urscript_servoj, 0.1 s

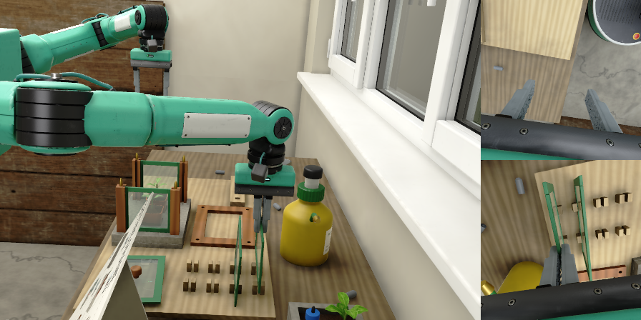R joints 97 29 -103 64 -80 83 -55, 749 -235 141, 0 0 -100, -100 1 0, 3. L joints 111 67 -90 123 107 -101 -33, 451 316 282, 0 0 -100, -100 1 0, 70. Torso joints 574. Base. Camera 668 -1088 567, 4 95 -32, 100 -2 6
servoj([1.6890, 0.5037, -1.8060, 1.1230, -1.4028, 1.4503, -0.9621]) # right
rq_move(248) # right
servoj([1.9306, 1.1659, -1.5772, 2.1415, 1.8626, -1.7646, -0.5748]) # left
rq_move(92) # left
set_torso([0.574])
set_base([0.000, 0.000, 0.0000])

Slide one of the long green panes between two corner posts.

servoj([1.7721, 0.5014, -1.8121, 1.1664, -1.3560, 1.5052, -0.9226]) # right
rq_move(255) # right
set_base([0.000, 0.000, -0.0005])
